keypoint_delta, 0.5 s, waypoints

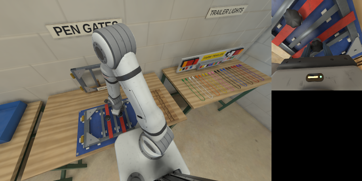R -132 701 325, 0 100 0, 25 0 97, 40. Base. Camera 776, 0 78 63, 100 0 0

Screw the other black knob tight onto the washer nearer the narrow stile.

R500501500465500549535500451 B500500500
